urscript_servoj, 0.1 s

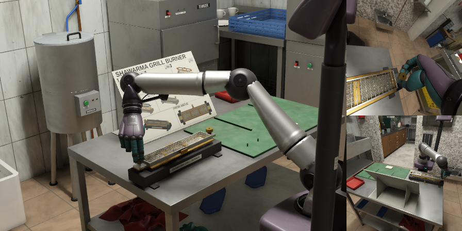R joints -9 52 44 48 3 97 -101, 502 326 96, 0 0 -100, -80 60 0, 19, tips 14 29 125, 23 62 125, 6 63 126, -10 43 55, -22 42 51. Torso joints 478. Base. Camera -659 1035 751, 75 -55 -36, -60 -80 -5
servoj([-0.1611, 0.9063, 0.7595, 0.8381, 0.0588, 1.6997, -1.7669])
rq_move(205)
set_thumb([0.014, 0.029, 0.125])
set_index([0.023, 0.062, 0.125])
set_middle([0.006, 0.063, 0.126])
set_ring([-0.010, 0.043, 0.055])
set_little([-0.022, 0.042, 0.051])
set_torso([0.478])
set_base([0.000, 0.000, 0.0000])

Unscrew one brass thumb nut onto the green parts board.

servoj([-0.1652, 0.9040, 0.7607, 0.8229, 0.0606, 1.7129, -1.7607])
rq_move(246)
set_thumb([0.013, 0.039, 0.122])
set_index([0.023, 0.058, 0.124])
set_middle([0.006, 0.056, 0.123])
set_ring([-0.010, 0.044, 0.055])
set_base([0.000, 0.000, -0.0001])
